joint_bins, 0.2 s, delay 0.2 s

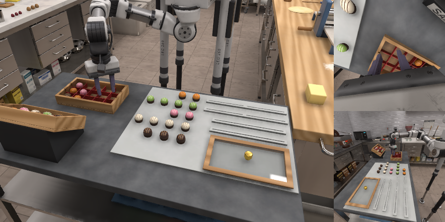R joints 71 107 -87 103 -72 90 -15, 704 -152 87, -1 -1 -100, 73 -68 0, 41. Torso joints 614. Base. Camera 1403 371 603, -75 -30 -59, -37 93 0

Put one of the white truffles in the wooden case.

109 125 129 126 125 129 98 95 128 128 128 128
